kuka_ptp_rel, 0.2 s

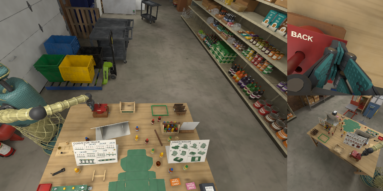R joints 113 1 58 87 -62 -63 -31, 721 207 169, 0 0 -100, -97 -24 0, 0. Torso joints 704. Base. Camera 1469 -595 1518, -9 66 -75, 98 20 6

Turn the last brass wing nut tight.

PTP_REL {A1 0.58, A2 0.20, A3 0.26, A4 2.45, A5 -0.52, A6 0.62, A7 2.08}
SET_torso({t1 -1.3})
